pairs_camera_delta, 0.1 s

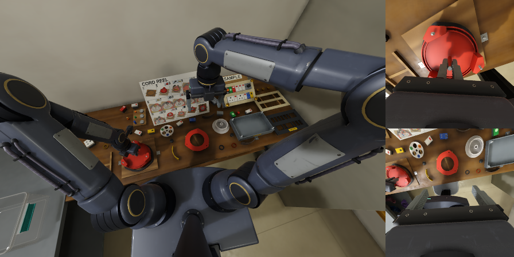R 46 -91 514, 0 50 87, 99 -14 8, 110. L -330 143 731, 0 50 87, 97 21 -12, 11. Base. Camera 1588, 0 -50 -87

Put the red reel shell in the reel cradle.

R: position x=+0 y=+0 z=+0 rotation rx=+0.1 ry=+0.0 rz=+0.0 | L: position x=+0 y=+2 z=+5 rotation rx=+0.1 ry=-0.1 rz=+0.0 grip=-5
